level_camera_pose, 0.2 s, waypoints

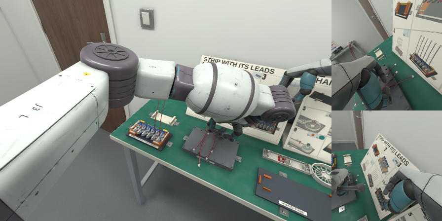R 438 333 481, -22 95 -22, -22 17 96, 15, tips 21 40 153, 30 75 154, 6 75 154. L 224 484 450, 0 100 0, 81 0 -58, 4, tips 24 -41 133, 26 -76 135, 9 -54 93. Base. Camera 530, 0 61 79, 100 0 0
R610583370478595478478517596015t500500500i500500500m500500500 L556621363500600500581500442004t500500500i500500500m500500500 B500500500

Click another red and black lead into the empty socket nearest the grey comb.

R609583370479595479479516596014t500501500i500501500 L556626363500600500581500441004t500501500
